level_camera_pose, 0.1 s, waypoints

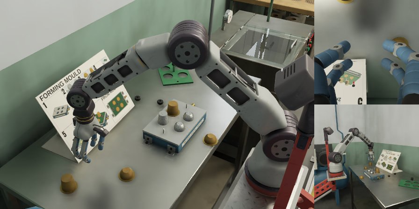R -237 870 887, 0 100 1, -49 0 -87, 53, tips 18 -34 146, 18 35 147, -18 35 147, -18 -35 147. Base. Camera 981, 0 60 80, 100 0 0
R441718472500600501451500413053t500500500i500500500m500500500r500500500 B500500500

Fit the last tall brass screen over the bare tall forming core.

R430719462499600501450500413053 B500501500
